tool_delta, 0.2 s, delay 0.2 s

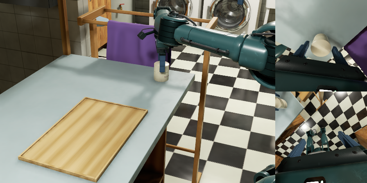R 426 307 1338, 0 100 0, 75 0 66, 110. L 97 569 1313, 0 100 0, -1 0 100, 77. Base. Camera 633, 0 47 88, 100 0 0

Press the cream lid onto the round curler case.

L500500480500500500507 B500500500
